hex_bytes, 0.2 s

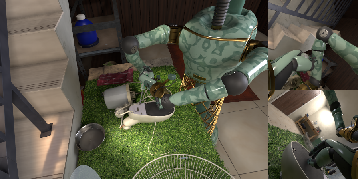R 65 639 509, 6 86 -50, 41 -48 -77, 7, tips 12 31 103, 18 50 105, 4 50 105. L 17 454 578, 17 8 98, 98 11 -17, 0, tips 30 -57 88, 15 -31 53, 5 -31 51. Camera 740, -7 71 71, 100 10 0

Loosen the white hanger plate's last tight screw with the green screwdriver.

7FE7FC8098047FA7FCAB580080080080080080080080080080779E7FA9EF82B7DFFFF800800800800800800800800800
